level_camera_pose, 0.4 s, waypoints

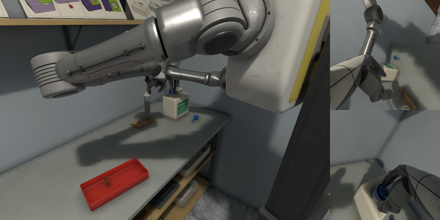R 52 428 1183, -2 100 -2, 20 2 98, 55, tips 13 16 134, 26 87 135, 7 87 136, -11 44 71. L -51 317 871, -25 87 42, -86 0 -52, 25, tips 14 -22 134, 16 -80 136, 7 -47 80, -11 -44 71. Base. Camera 629, 0 44 90, 100 0 0
R513607546498600498520502598055t500500500i500500500m500500500r500500500 L487579468475587542414500448025t500500500i500500500m500500500r500500500 B500500500

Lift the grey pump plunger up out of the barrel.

R513607545500600500568500573045t501504500i500495500m500494500 Lr500500499 B499500500
